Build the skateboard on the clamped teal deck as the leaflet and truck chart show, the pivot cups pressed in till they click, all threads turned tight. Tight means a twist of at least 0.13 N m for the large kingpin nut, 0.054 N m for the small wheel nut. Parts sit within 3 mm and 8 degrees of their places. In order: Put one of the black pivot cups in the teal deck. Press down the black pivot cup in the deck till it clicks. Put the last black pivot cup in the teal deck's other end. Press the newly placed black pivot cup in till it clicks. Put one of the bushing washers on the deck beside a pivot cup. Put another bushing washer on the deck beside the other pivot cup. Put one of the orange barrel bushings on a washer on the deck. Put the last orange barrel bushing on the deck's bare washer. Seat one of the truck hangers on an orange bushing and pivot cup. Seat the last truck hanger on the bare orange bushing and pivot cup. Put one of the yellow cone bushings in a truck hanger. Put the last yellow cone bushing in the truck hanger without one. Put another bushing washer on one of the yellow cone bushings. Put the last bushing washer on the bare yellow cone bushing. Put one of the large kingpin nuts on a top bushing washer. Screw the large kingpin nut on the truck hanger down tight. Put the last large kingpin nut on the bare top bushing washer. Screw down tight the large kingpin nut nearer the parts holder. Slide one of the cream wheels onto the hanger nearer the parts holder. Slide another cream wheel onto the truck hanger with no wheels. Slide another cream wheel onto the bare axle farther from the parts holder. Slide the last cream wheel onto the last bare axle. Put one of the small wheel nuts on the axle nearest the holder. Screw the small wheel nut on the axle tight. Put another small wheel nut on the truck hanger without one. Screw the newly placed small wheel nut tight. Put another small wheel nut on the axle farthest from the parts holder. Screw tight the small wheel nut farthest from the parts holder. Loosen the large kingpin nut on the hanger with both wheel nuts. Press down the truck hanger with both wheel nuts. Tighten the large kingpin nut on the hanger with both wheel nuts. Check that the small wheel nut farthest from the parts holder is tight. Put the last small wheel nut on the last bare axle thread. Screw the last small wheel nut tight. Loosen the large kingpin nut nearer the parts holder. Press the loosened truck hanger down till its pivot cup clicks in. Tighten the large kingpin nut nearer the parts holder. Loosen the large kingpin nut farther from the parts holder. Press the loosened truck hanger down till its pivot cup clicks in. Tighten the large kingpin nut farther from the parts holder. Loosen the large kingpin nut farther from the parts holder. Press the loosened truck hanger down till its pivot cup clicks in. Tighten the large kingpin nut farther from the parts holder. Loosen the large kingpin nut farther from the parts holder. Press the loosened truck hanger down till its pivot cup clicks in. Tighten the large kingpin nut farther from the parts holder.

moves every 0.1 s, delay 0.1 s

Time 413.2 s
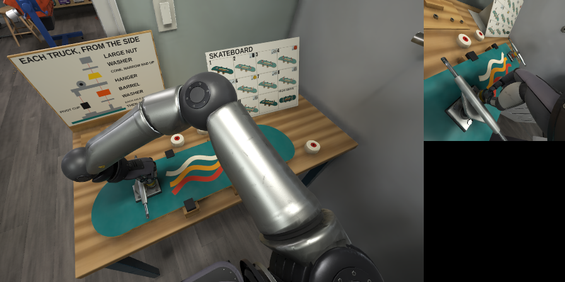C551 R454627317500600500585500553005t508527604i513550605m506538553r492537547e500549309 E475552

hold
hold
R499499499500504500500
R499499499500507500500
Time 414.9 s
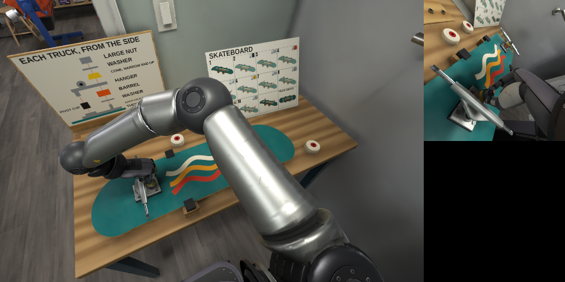C551 R454627317500600500594500533004t507527604i513550605m506538553r492537547e498551309 E475552

hold
hold
hold
R499499499500503500500
R499499499500505500500
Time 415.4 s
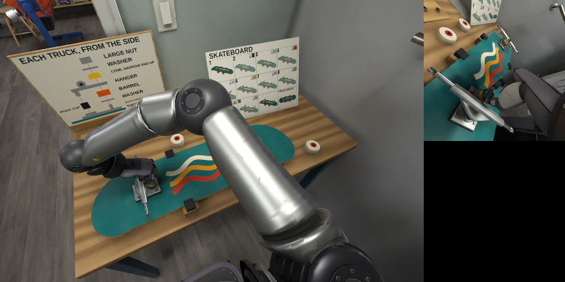C551 R454627317500600500595500530004t507527604i513550605m506538553r492537547e498551309 E475552

R499499499500506500500
R499499499500506501500
R499499498500505501500
hold
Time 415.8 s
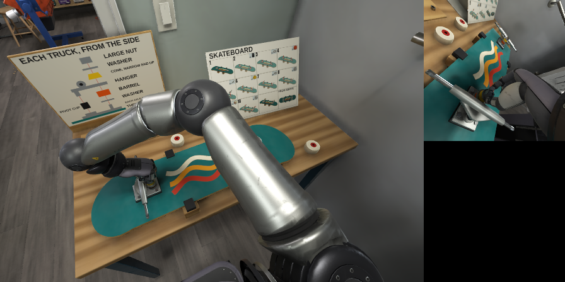C551 R454627317500600500597500525004t507527604i513550605m506538553r492537547e498552309 E475552

hold
hold
R499499499500503500500
R499499499500505500500
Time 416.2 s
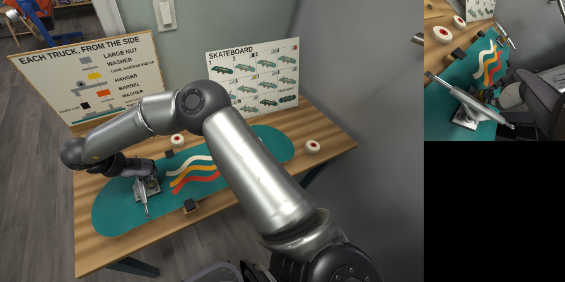C551 R454627317500600500597500523004t507527604i514550605m506538553r492537547e498552309 E475552

R499499499500507500500
R499499498499507500500
hold
R499499498
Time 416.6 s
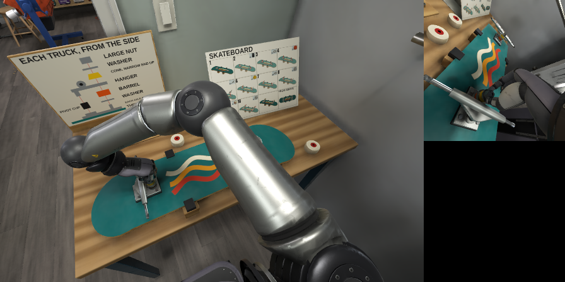C551 R454627317500600500598500518004t506527604i514549605m506538553r492537547e497552310 E475552

hold
hold
R499499498500497500500t512518495i502486495
R499499498500492500500t499500500i500499500
R499499498500487500500t500498500i500501500
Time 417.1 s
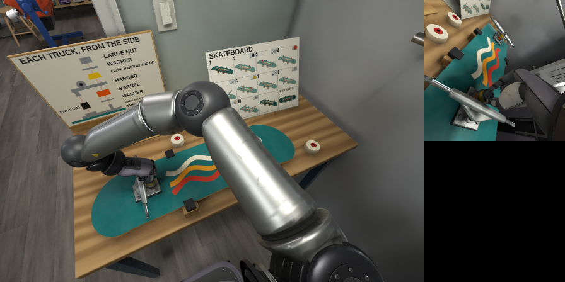C551 R454627317500600500598500519004t505527604i514550605m506538553r492537547e497553310 E475552

R499499498500486500500t500497500i499502500
R499498498500486500500t501496499i499503499
R500498498500488500500t503492500i499508500m500499502r500499502
R500498498500491500500t504494500i499509499m500499504r500499504
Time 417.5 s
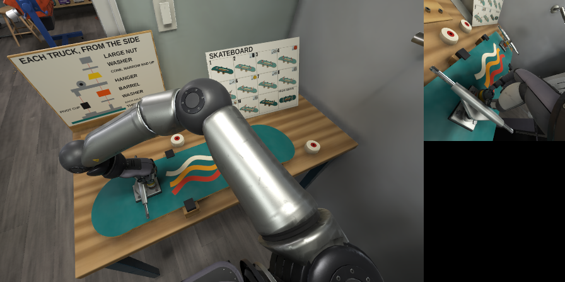C551 R454627317501600500594500534010t505523604i513553605m506537553r492537547e498551309 E475552

Rt505496501m500500505r500499504
Rt506499501i500502500m500500505r500499505
Rt505500501m499500505r500499504
Rt505500500r500499504
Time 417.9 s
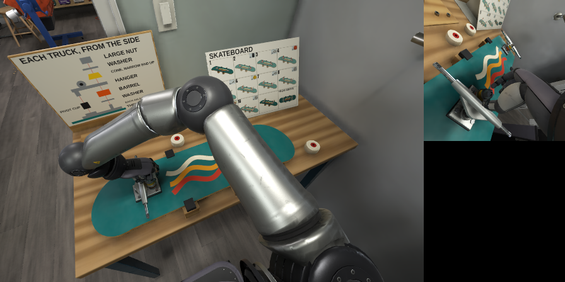C551 R454627317500600500592500539018t510519604i513561605m506537559r492535552e498550309 E475552

Rt504500500i500499500m500500503
R500491500
R500474500m500500501
R500468499t499500500
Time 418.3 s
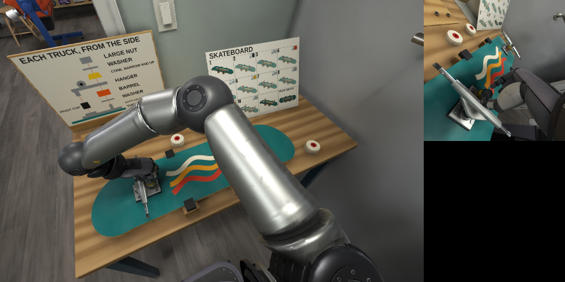C551 R454625317500600500592500539017t515519604i513560605m505536562r492534555e499550309 E475552

R500475499t498500500
hold
R500496499
hold
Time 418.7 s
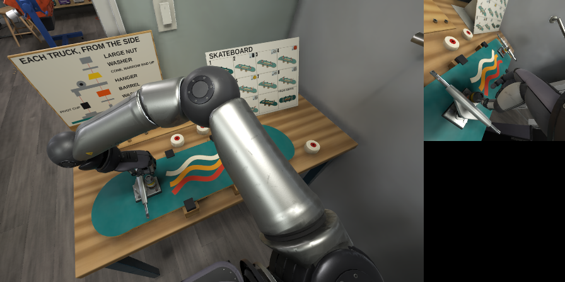C551 R454618317500600500592500539017t513519604i513560605m505536562r492534555e500546309 E475552

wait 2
Rt499497501i500504501m500500504
Rt499488502i502512502m499503518
Rt499478501i504522501m499523537
Rt500475498i506524498m499544538
